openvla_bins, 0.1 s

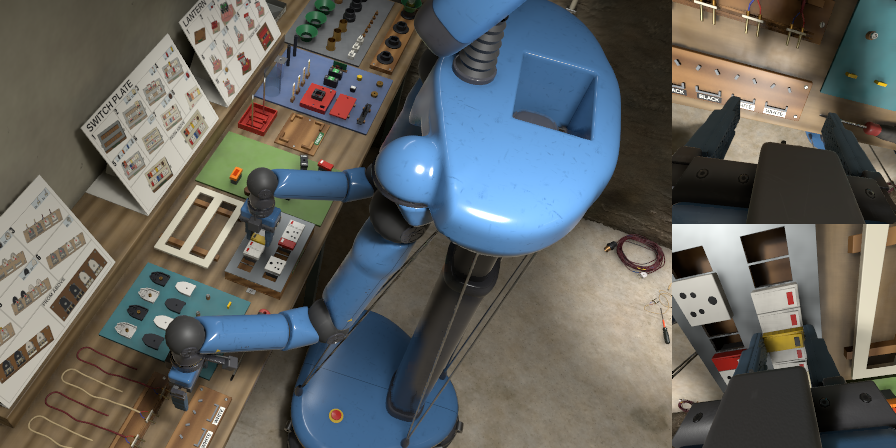R -206 35 1775, -12 60 79, -93 -35 12, 43. L -316 349 1438, -12 60 79, 28 -74 61, 94. Base. Camera 1508, 11 -60 -79

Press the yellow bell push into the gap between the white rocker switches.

128 128 128 128 128 128 158 128 128 128 128 128 128 255 128 128 128
